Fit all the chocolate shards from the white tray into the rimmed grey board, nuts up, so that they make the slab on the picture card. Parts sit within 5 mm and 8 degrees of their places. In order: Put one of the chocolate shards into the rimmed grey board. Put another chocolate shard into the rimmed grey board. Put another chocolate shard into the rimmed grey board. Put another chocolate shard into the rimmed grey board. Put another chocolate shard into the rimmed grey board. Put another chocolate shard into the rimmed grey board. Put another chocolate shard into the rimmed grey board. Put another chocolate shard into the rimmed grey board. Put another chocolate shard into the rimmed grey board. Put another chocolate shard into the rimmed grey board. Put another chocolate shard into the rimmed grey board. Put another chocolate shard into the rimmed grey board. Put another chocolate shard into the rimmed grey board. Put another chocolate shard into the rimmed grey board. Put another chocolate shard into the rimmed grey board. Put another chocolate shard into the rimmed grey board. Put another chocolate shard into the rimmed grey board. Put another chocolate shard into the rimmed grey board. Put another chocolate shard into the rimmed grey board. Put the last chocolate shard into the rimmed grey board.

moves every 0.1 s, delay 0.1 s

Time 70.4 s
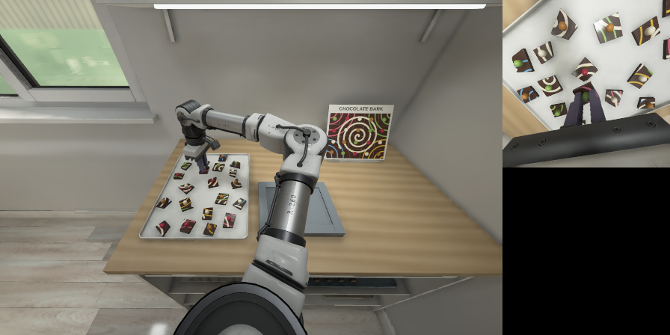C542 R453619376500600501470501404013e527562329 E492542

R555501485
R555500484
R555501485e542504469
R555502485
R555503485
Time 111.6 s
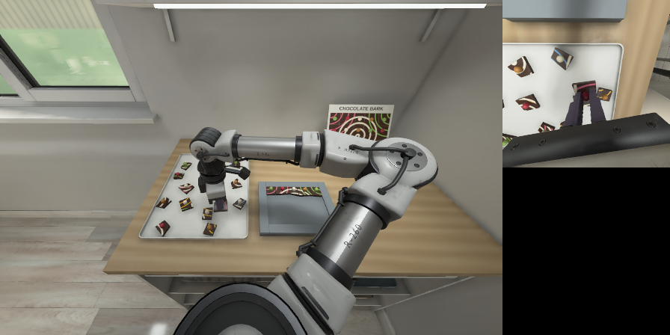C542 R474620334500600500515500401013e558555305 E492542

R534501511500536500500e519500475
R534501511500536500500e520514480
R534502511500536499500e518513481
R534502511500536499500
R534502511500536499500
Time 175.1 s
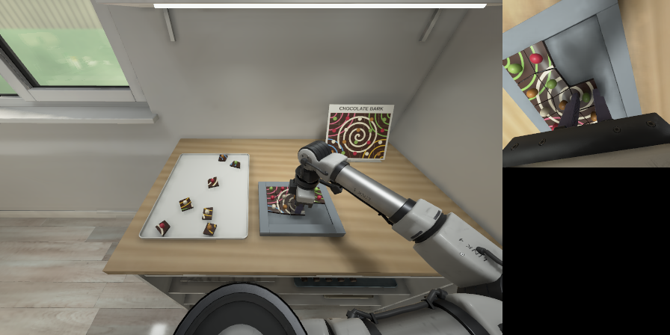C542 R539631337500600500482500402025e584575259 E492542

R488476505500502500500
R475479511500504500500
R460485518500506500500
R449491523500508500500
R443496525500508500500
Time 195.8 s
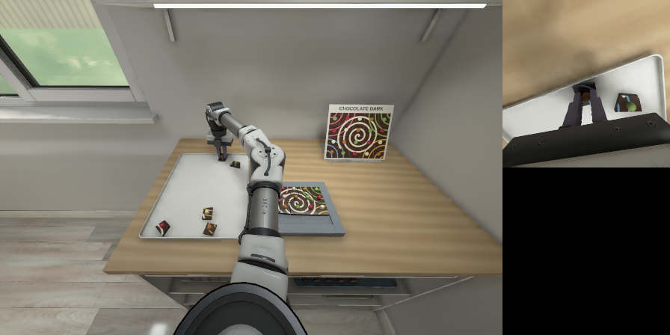C542 R463635415500600500599500484014e508580337 E492542

hold
hold
R501500500500500500495
hold
R500500500
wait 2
R500488500
R501475499
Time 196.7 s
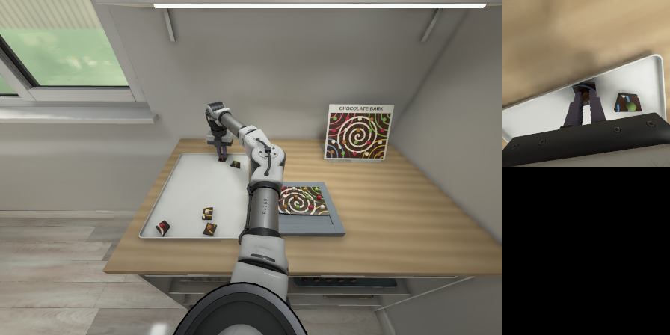C542 R463635415500600500599500484013e508580337 E492542

R505470491
R511474482
R520478471500499500500
R526482461
R529489454
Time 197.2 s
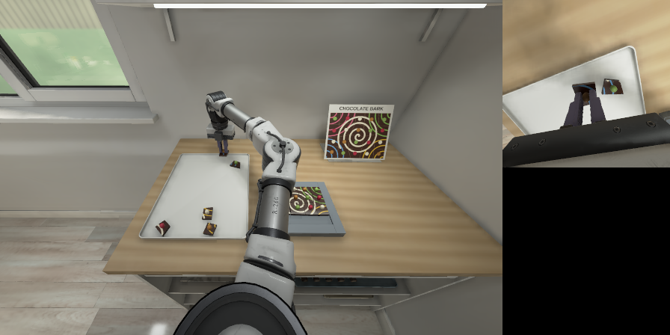C542 R468622408500600501599500485013e519573334 E492542

R531496451
R531500450498499500500e552504472
R531500450e548505470
R531501450499499500500e545502467
R532501450499499500500
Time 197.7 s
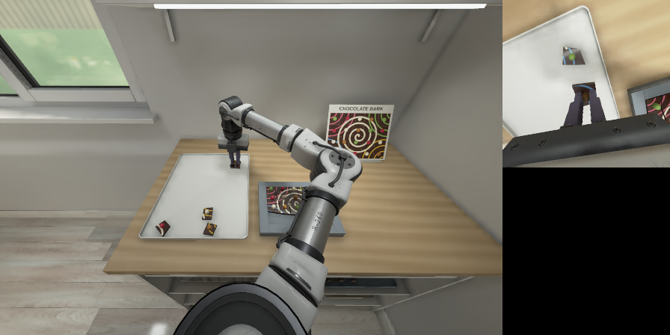C542 R483620383500600501599500486013e547572320 E492542

R532500450
R531500451
R531502450499499500500
R531503450
R531504451
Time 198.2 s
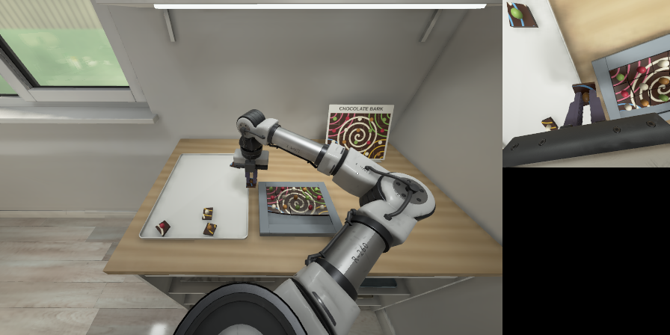C542 R500620356500600501599500488013e568573298 E492542

R530504452499499500500
R527504456
R523504463
R517504474
R511503483
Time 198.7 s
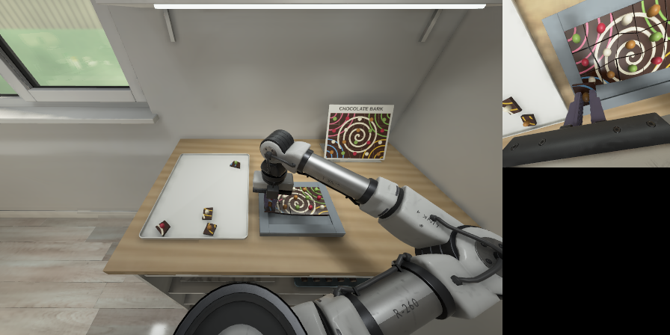C542 R515622333500600501599500489013e581576273 E492542

R506501491
R502500497
hold
hold
R500507501
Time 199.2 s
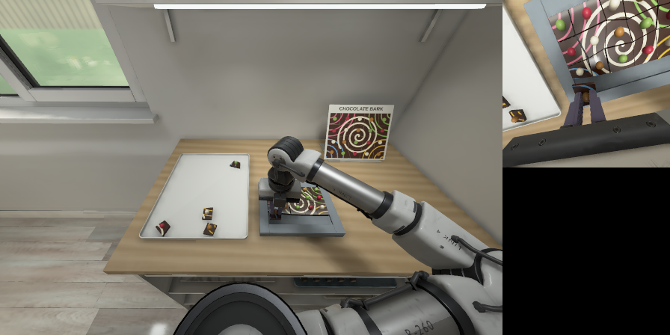C542 R518623328500600500599500489013e583577267 E492542

R499514501500499501500
R499515501
R500512500500500500500
R500509500
R500507500
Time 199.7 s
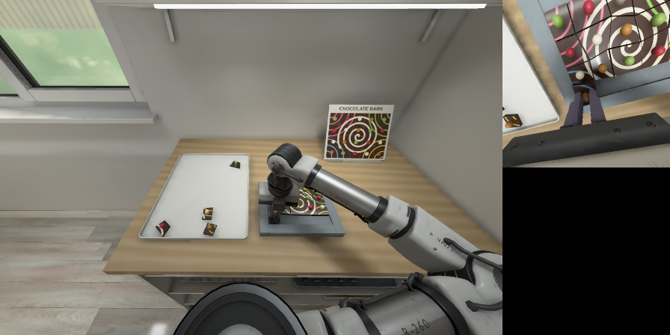C542 R518628328500600500599500490013e583581267 E492542

R500505500
R500504500
hold
hold
R500501500500500500512
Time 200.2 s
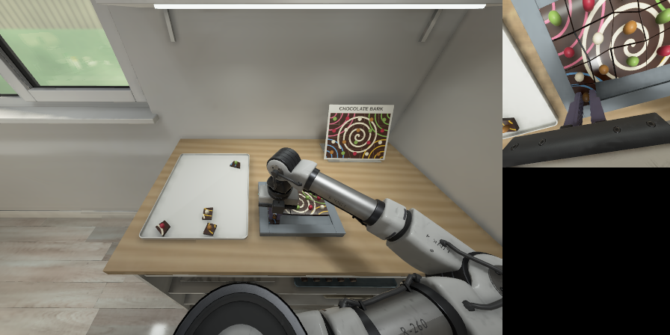C542 R518631328500600500599500489013e583582267 E492542

hold
hold
hold
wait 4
R500490500
R499480502
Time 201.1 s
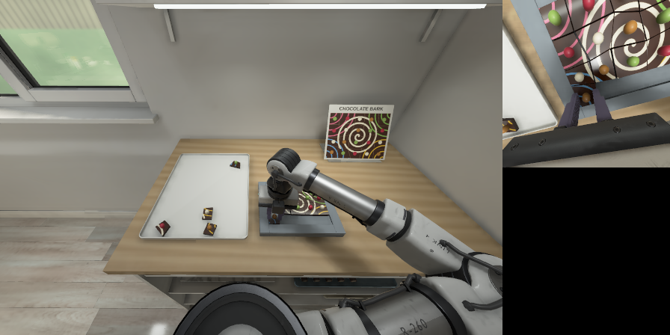C542 R518631328500600500599500489025e583582267 E492542

R495477512
R488480524500501500500
R481485537500502500500
R477490546500502500500
R474495552500502500500
